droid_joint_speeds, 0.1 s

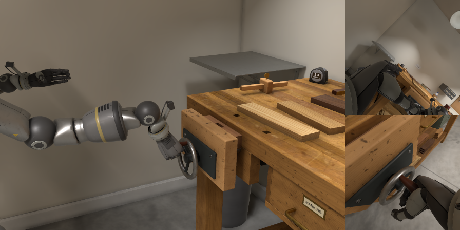R joints 66 -15 27 66 164 75 -112, 809 -157 806, 35 66 -67, 35 -75 -56, 0, tips 12 11 104, 23 17 67, 6 31 55, -9 32 49, -18 31 46. L joints -11 36 19 137 90 -12 39, 506 229 1004, 47 -88 4, -87 -47 -13, 81, tips 13 10 103, 18 -89 104, 3 -89 105, -11 -90 102, -24 -88 86. Torso joints 177. Camera 365 -1137 1335, 38 86 -35, 91 -41 -1

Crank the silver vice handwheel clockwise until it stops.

[0.07, 0.14, 0.36, -0.31, 0.01, -0.27, -0.29, 0.98, 0.000, 0.000, 0.000, 0.008, -0.008, -0.019, 0.000, 0.000, 0.000, 0.000, 0.000, 0.000, 0.000, 0.000, 0.000, 0.01, 0.01, 0.00, 0.00, -0.02, 0.00, 0.03, 0.00, 0.000, 0.000, 0.000, 0.000, 0.000, 0.000, 0.000, 0.000, 0.000, 0.000, 0.000, 0.000, 0.000, 0.000, 0.000, -0.003]
